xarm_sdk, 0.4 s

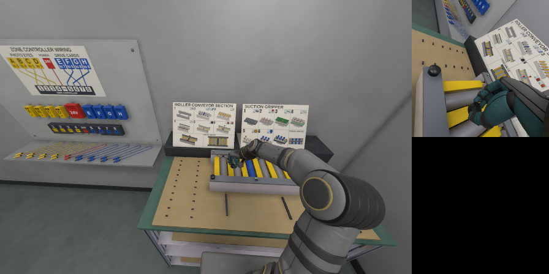R 529 51 158, -1 1 -100, 81 58 -1, 17, tips 13 25 104, 19 53 105, 4 54 105. Base. Camera 26 164 715, 80 5 -60, 6 -100 0
arm.set_servo_cartesian([529.1, 51.1, 157.5, -179.5, -0.7, 125.7])
arm.set_gripper_position(175)
arm.move_thumb(12.6, 24.7, 104.1)
arm.move_index(18.5, 53.4, 104.9)
arm.move_middle(3.5, 54.3, 105.2)
base.move(0.0, 0.0, 0.0)

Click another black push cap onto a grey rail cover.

arm.set_servo_cartesian([624.4, 117.3, 156.9, -179.7, -0.3, 112.5])
arm.set_gripper_position(16)
arm.move_thumb(14.0, 42.6, 98.1)
arm.move_index(17.5, 42.8, 101.1)
arm.move_middle(3.9, 47.5, 102.8)
